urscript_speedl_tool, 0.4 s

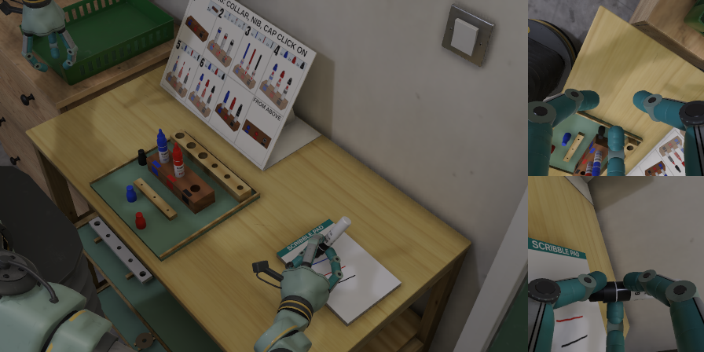R 112 972 743, 32 11 94, 78 -60 -20, 22, tips 0 -19 145, 14 9 145, -19 10 146. L -459 846 1162, 0 100 0, -19 0 98, 40, tips 0 28 147, 24 -14 146, -24 -14 147. Base. Camera 1065, 0 72 69, 100 -1 0

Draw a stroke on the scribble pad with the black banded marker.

speedl(in_tool([0.096, -0.086, 0.037, -0.19, 0.07, 1.35]), a=5) # right
rq_move(241) # right
set_thumb([0.000, 0.000, 0.000]) # right
set_index([0.000, 0.000, 0.000]) # right
set_middle([0.000, 0.000, 0.000]) # right
speedl(in_tool([0.000, 0.000, 0.000, 0.00, 0.00, 0.00]), a=5) # left
rq_move(184) # left
set_thumb([0.000, 0.000, 0.000]) # left
set_index([0.000, 0.000, 0.000]) # left
set_middle([0.000, 0.000, 0.000]) # left
set_base([0.000, 0.000, 0.000])
